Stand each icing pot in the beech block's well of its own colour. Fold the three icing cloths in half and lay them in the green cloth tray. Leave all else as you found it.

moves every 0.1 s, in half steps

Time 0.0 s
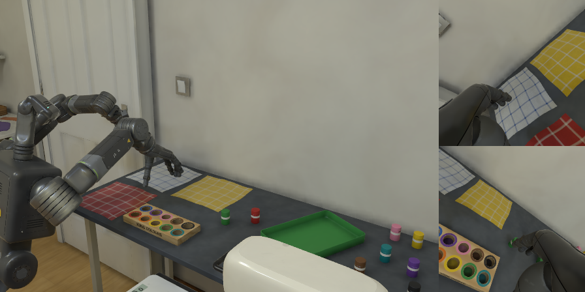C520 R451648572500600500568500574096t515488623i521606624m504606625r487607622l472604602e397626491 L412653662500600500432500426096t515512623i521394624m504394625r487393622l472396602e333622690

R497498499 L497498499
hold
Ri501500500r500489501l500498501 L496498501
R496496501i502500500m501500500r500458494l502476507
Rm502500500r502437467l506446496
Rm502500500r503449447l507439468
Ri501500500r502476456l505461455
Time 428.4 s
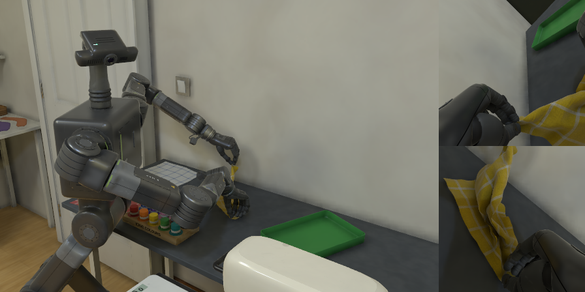C520 R512705613500600501564500577004t515538624i521557625m504558625r488557622l472560609e479646517 L513677672532594511410526535000t516454623i521441624m507450626r487448622l472447609e412601702

R489504487498504501500t500495501 L514526493504498494500
R489504487498504501500 L514526491
R489504487500504500500 L514524491503500497500
R487504488501504502500 L514526491505500496500
R489504487499506503500t500496501m499499500 L514524491505500496500
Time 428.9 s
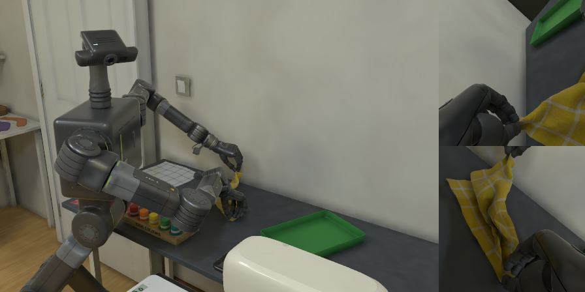C520 R510705611500600500566499575005t515537624i521557625m504558625r488557622l472560609e478647515 L517684671535593514411528535000t516454623i521441624m507450626r487448622l472447609e417608703

R489504487t500495501 L512522492503500497500
R490504489498504501500m500498500 L511520494503500497500
R492504490 L508516493
R493504492500502500500 L506510494502500499500
R493504492m500499500 L505506496
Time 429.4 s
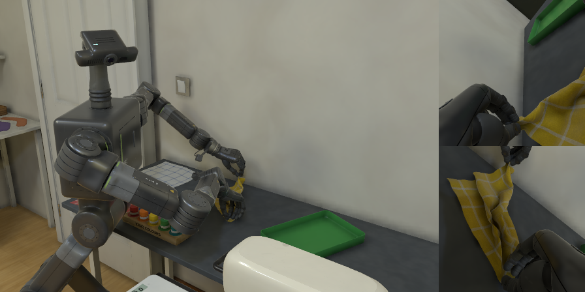C520 R509705609500600500568500573005t515536624i521556625m504557625r488557622l472560609e478648513 L520689669537591517411529536000t516454623i521441624m507450626r487448622l472447609e422611703

Ri500501500e494512500 L501502497
Rt500496502 L499500498e504498501
Le503494501
hold
Rt500496501
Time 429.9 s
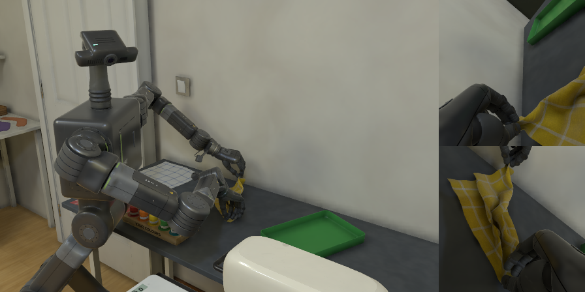C520 R508705609500600500568500573004t515537625i521557625m504556625r488557622l472560609e477649513 L520689669537591517411529536000t516454623i521441624m507450626r487448622l472447609e423610703

Rm500501500
L501498497
L504498494
L508500493
L514502491
L519504487503502501500
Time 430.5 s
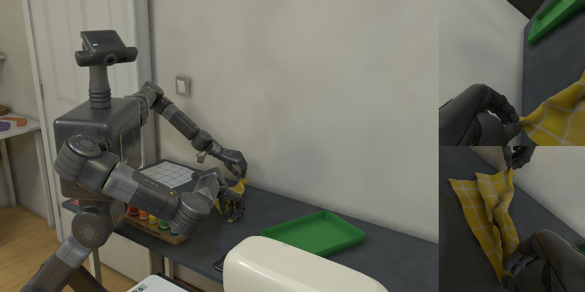C520 R508705609500600500568500573005t515537625i521557625m504557625r488557622l472560609e477649513 L522690668537591517411529536000t516454623i521441624m507450626r487448622l472447609e426610703

L522506484
Rt501495500 L524508483501502502500
L526510483501502502500
L525510481501502502500
L526508483501502502500
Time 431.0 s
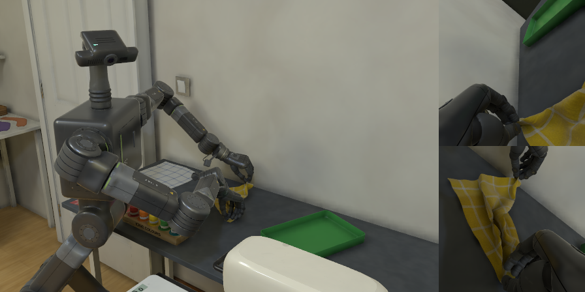C520 R508705609500600500568500573005t515536624i521557625m504556625r488557622l472560609e477649513 L528693664536592517411527538000t516454623i521441624m507450626r487448622l472447609e436610701

Rt500501500i500499500m500499500r500496500l500495500 L524506483501504502500
Rt501507498i500497499r500495500 L524506483503504501500
Rt501512497i500495498m500497499l500495500 L520506485503502501500e526504491
Rt501511496i500495498 L517504488501500502500e519508493
Rt501506498 L511502490
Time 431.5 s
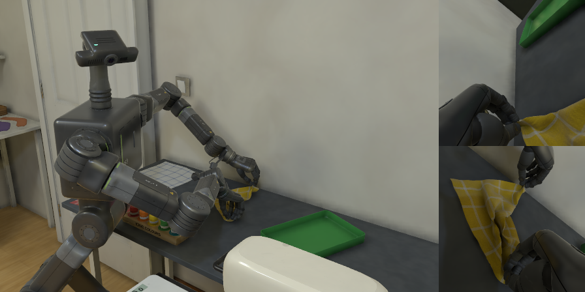C520 R508705609500600500568500573000t515544622i521555624m504555624r488552622l472554609e477649513 L534695660534593517412525540000t516454623i520441624m507450626r487448622l472447609e444611700

Rt500502500i500498500r500499500 L506500494500502500500
Rt501500500m500499500 L503498497
Ri500499500
Rt500499500r500499500l500499500
Rt500498501
Rt500497501i500501500
R499500496t500497501m500501500r500501500l500501500 L499502498t503474486i500511496m498509495r500499500l500498501
